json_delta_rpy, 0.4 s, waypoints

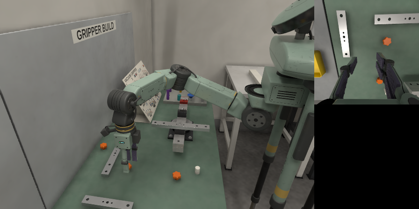R 652 331 126, -1 -1 -100, 17 -99 0, 52. Base. Camera 355 824 644, 31 -84 -45, -94 -35 -1

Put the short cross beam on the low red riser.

{"arm": {"position": {"x": 39.3, "y": 95.7, "z": -57.2}, "rotation": {"roll": 0.4, "pitch": -0.5, "yaw": 0.5}}, "base": {"forward": 0.1, "left": 0.1, "turn_left": 0.0}}
